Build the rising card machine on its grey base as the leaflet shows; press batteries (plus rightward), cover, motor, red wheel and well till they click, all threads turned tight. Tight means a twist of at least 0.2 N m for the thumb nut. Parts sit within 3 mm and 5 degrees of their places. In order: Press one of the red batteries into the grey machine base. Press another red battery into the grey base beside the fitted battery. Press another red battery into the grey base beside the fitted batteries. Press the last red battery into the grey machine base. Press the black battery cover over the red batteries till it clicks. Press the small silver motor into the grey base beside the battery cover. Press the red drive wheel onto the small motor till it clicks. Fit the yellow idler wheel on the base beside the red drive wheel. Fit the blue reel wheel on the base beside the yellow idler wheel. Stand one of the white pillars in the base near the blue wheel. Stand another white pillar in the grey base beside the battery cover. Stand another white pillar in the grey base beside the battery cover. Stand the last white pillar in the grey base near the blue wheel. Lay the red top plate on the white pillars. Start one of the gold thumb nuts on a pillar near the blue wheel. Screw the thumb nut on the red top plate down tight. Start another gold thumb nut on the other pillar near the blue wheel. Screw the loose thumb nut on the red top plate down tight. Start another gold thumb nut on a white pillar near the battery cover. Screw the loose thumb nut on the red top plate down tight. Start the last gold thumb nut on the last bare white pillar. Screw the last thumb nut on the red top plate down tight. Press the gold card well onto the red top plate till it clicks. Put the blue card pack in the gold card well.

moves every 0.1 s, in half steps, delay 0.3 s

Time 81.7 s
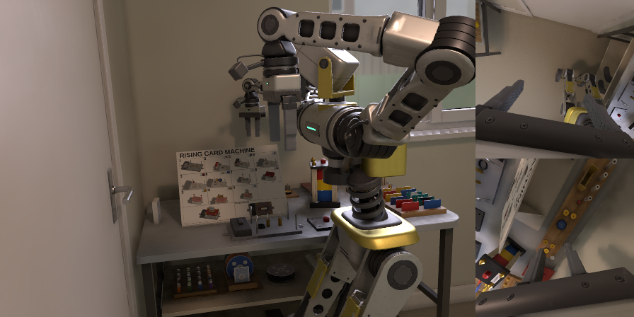C511 R513561690500600499422500563036e572520651 L517532444500600500486500599110e577495408

R532544541
R512534516
R504516505
hold
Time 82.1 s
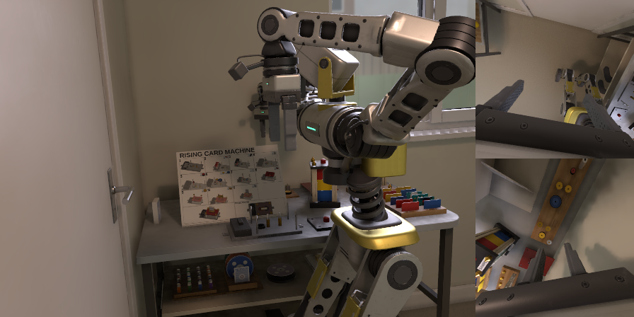C511 R528567709500600499427501568036e571521652 L517532444500600500486500599110e577495408

hold
hold
B495500500
B483500501
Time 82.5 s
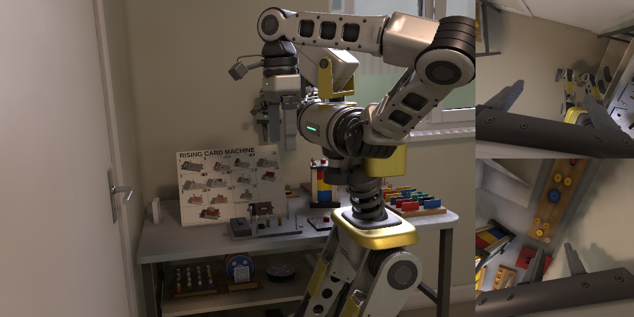C511 R530572711500600500427500568036e571522652 L517532444500600500486500599110e577495408

B468500503
R506500501 B457500503
B456500503
B465500503
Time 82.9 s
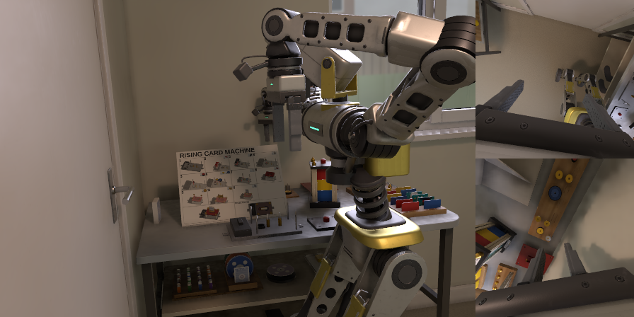C511 R534572711501600500427501568036e574522652 L521533444500600500486500599110e580495409

B481500502
R494500499500500500500
hold
hold
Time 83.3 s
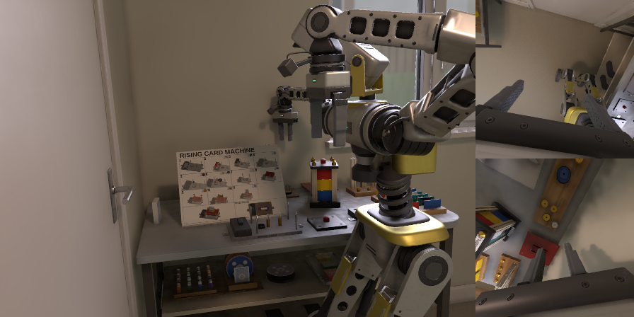C511 R550572713500600500426500567036e590522655 L540532446500600500485500599110e599495411

hold
hold
hold
R500502500
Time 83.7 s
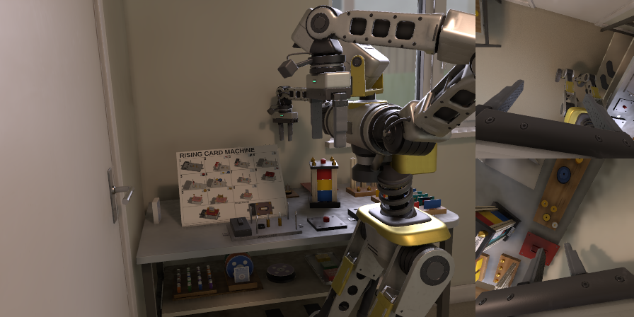C511 R549572713500600500426500567036e591522655 L539533446500600500485500599110e600495412

R500514500
R500534500
R498570501
R497602500
R497618500500502500500
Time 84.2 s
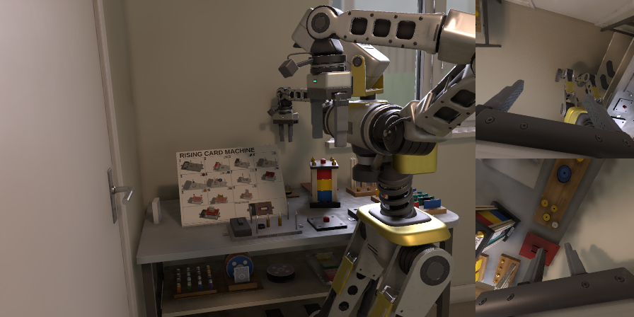C511 R549574713500600500426500567036e591522655 L539532446500600500485500599110e600495412

R500622500
R500618500e484540505
R500606500
R500580500
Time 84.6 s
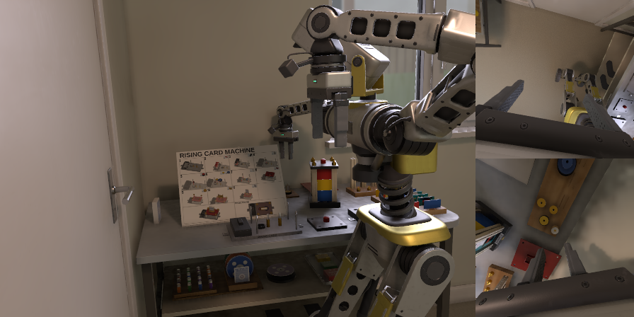C511 R549597713500600500427501568036e591527656 L539532446500600500485500599110e600495412

R501550502
R501524502
hold
hold
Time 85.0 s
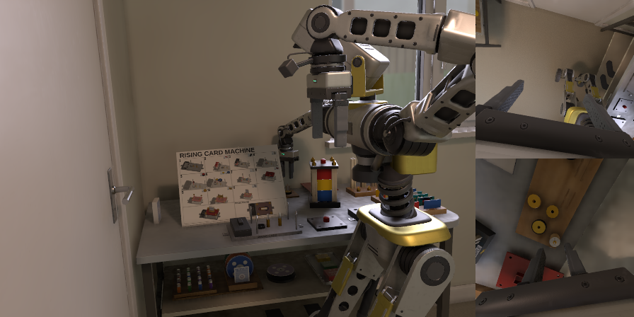C511 R549618713500600500427501568036e586535657 L539532446500600500485500599110e601495412

hold
R500520497
R500538497
R500542500
R500536500
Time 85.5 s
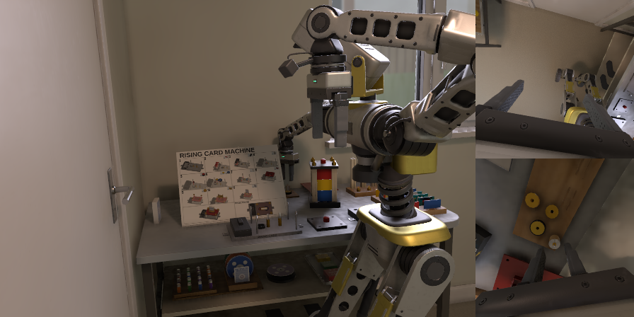C511 R549619714500600500427500568036e584536657 L539532446500600500485500599110e600495412

R500520500
R500506500
hold
R500500500500500500464
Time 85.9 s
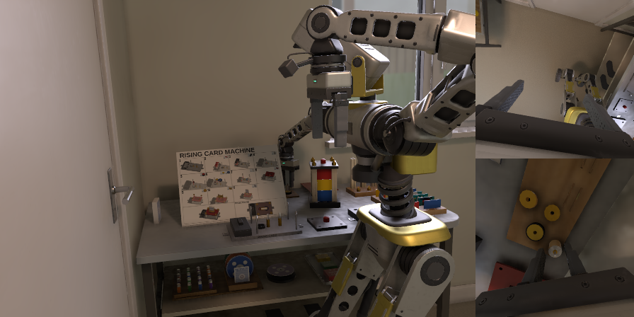C511 R549628713500600500427500568036e580539658 L539532446500600500485500599110e600495412

hold
hold
hold
hold
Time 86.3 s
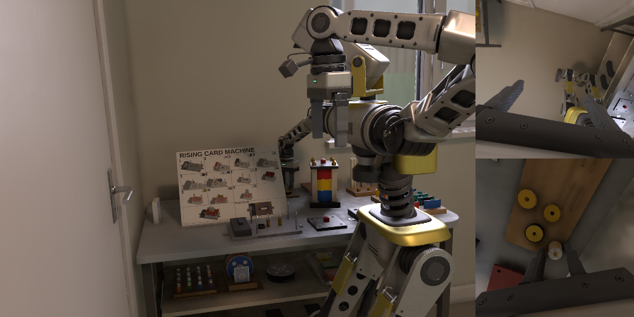C511 R549629713500600500427500568023e580539658 L539532446500600500485500599110e600495412

hold
R500476500
R500446500
R500414497
R499392496e547466492
R499378496
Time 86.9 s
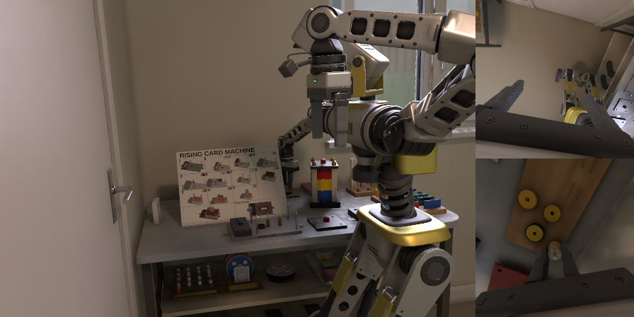C511 R549627713500600500427500568022e581538658 L539532446500600500485500599110e600495412

R498374494
R496374488
R494374482
R492376473e517468489
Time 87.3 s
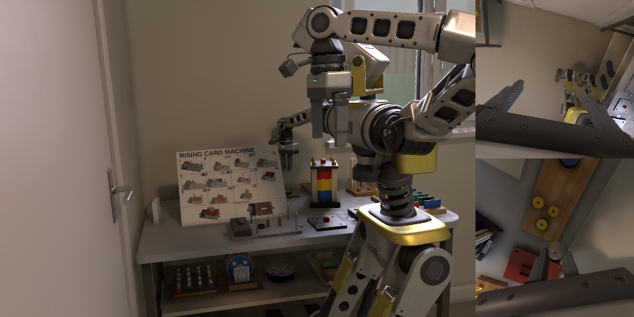C511 R549604713500600500427500568022e590530656 L539532446500600500485500599110e600495412

R488382461498502501500e517472489
R481400439
R473424415
R465458396
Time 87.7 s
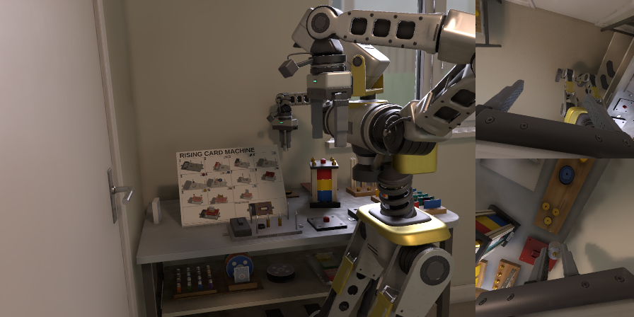C511 R548576709500600500427500568022e595522654 L539533446500600500485500599110e600495412

R460488382
R458502376e521500491
R458502373e512504496
R460502375
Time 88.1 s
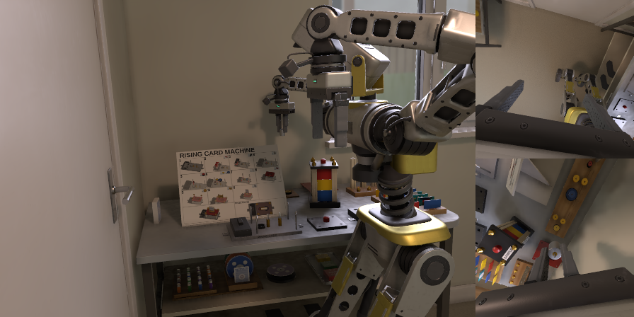C511 R542559692500600501427499569022e601516650 L539532446500600500485500599110e600495412

R460502375
R458502373
R458504373
R460502375
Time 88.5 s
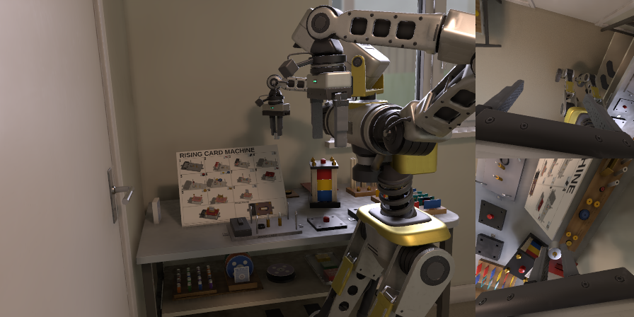C511 R533559665500600501427499569022e603515649 L539533446500600500485500599110e600495412

R460502375e422520527
R460502372
R461504376
R465516391
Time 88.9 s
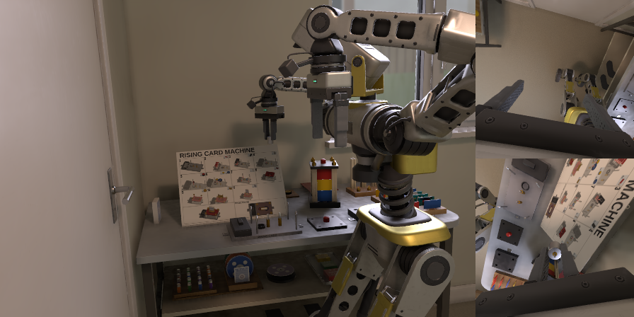C511 R525559638500600501427499569022e595514652 L539532446500600500485500599110e600495412

R470528405
R475550421
R480584437
R486612453
